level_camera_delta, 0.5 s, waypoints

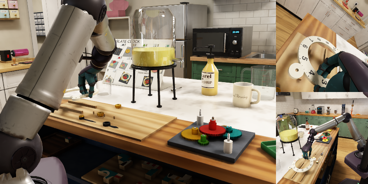R -214 272 1058, -4 100 4, -70 -5 72, 20, tips 15 29 124, 24 64 125, 7 64 125, -10 40 59, -21 40 54. Base. Camera 359, -1 25 97, 100 3 0

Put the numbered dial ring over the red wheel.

R604467424500500500485t503525491i497487496m499487495r500501497l500502497 B500500500
